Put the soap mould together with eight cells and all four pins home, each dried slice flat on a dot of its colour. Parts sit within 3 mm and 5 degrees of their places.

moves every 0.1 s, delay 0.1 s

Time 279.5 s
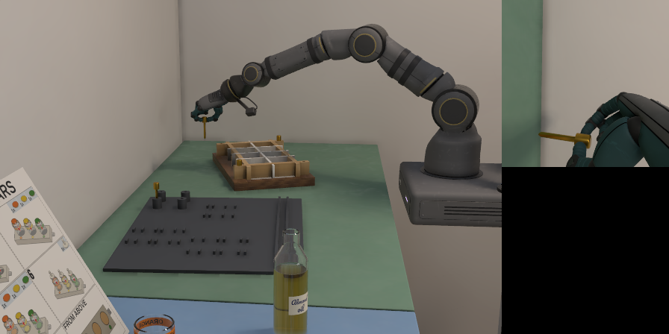C514 R469587744476575561404489475004t515526590i516548592m505537554e573531693

R522510565502511498500
R520515559
R515520544
R510521529
R505515514
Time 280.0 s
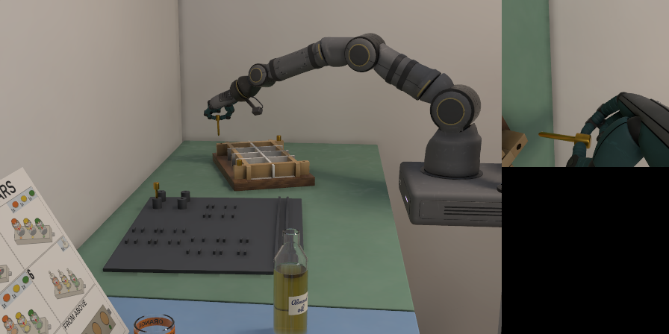C514 R477592767484575565401492486004t515526590i516548592m505537554e573538702

R502508506
hold
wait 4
R500500499
hold
hold
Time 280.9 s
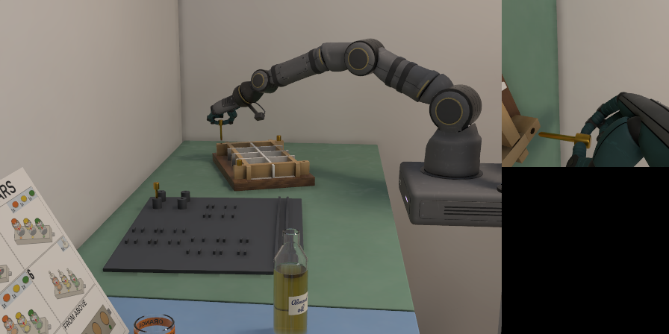C514 R478595769484574565401492486004t515526590i516548592m505537554e574540703

hold
R501501500499500501500
R501502500498500502500
R502504500497500503500
R502505500
R501506500498500502500
